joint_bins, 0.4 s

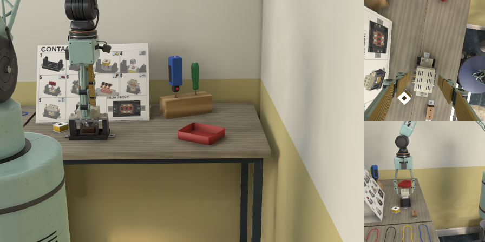R joints 57 41 115 0 24 -98, 403 -583 102, 0 1 -100, -65 76 1, 90. Torso joints 167. Base. Camera -1022 542 637, 63 -71 -31, -75 -66 -2

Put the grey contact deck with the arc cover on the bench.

128 130 128 128 126 128 130 128 128 128 128
